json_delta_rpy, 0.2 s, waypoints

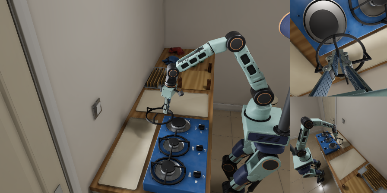R 569 79 1038, 14 -2 -99, 21 98 1, 5. Base. Camera 339 1294 1886, 24 -82 -51, -97 -25 -5

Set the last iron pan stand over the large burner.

{"arm": {"position": {"x": -47.7, "y": -3.4, "z": 10.0}, "rotation": {"roll": -0.6, "pitch": 0.4, "yaw": 4.5}, "grip": 0.00}, "base": {"forward": 0.0, "left": -0.1, "turn_left": 0.0}}
